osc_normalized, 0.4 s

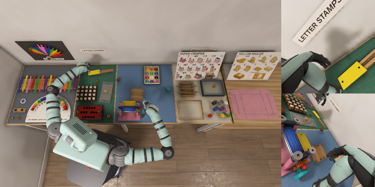R 488 -266 198, 0 0 -100, 77 64 0, 69, tips 13 -1 105, 20 80 105, 5 80 105. L 685 356 145, 0 0 -100, -84 -54 0, 59, tips 12 -3 105, 20 -75 106, 6 -76 105. Base. Camera 128 -349 1420, 35 12 -93, 33 -95 0

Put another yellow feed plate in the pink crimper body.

[-0.001, 0.000, 0.001, 0.000, 0.000, 0.000, -0.71, 0.000, 0.000, 0.000, 0.000, 0.000, 0.000, 0.000, 0.000, 0.000, -0.001, -0.001, 0.001, 0.000, 0.000, 0.000, -0.49, 0.000, 0.000, 0.000, 0.000, 0.000, 0.000, 0.000, 0.000, 0.000, 0.052, 0.238, -0.071]
